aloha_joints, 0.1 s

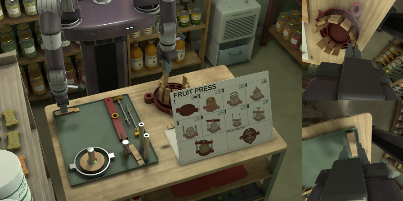R joints 17 39 37 92 -8 24 80, 353 -294 936, -21 0 -98, -98 -1 21, 31. L joints -1 31 13 127 -3 9 -73, 354 183 1025, -1 1 -100, -97 -23 0, 7. Torso joints 861. Base. Camera 1648 -334 2173, -68 23 -69, 32 95 1
[-0.024, 0.539, 0.226, 2.219, -0.046, 0.161, -1.274, 0.07, 0.301, 0.679, 0.646, 1.600, -0.148, 0.425, 1.397, 0.33, 0.861, 0.000, 0.000, 0.000]

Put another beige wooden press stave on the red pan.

[-0.012, 0.560, 0.241, 2.213, -0.038, 0.125, -1.293, 0.00, 0.303, 0.715, 0.661, 1.578, -0.160, 0.394, 1.409, 0.33, 0.860, 0.000, 0.000, 0.000]
